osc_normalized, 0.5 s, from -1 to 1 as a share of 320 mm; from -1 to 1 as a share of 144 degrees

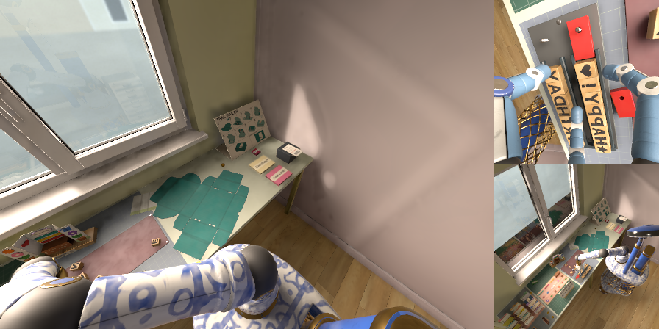R 390 428 821, -21 21 -96, 66 -69 -30, 72, tips 0 -44 147, 38 22 146, -38 22 146. Base. Head -46 44. Camera -3 92 1537, 50 -52 -69, -72 -69 0

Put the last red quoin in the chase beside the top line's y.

[0.115, -0.158, 0.012, 0.048, 0.101, 0.273, -0.03, 0.000, 0.000, 0.000, 0.000, 0.000, 0.000, 0.000, 0.000, 0.000, 0.000, 0.000, 0.000, 0.000, 0.000]
